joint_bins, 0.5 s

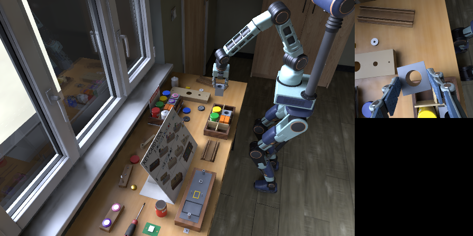R joints -41 27 -17 111 -16 51 120, 446 112 197, 5 -35 -94, -99 -12 -1, 55. Torso joints 356. Base. Camera 214 1586 1214, 26 -71 -66, -95 -31 -3

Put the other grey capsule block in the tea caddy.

103 130 140 146 134 124 185 95 128 128 128 128
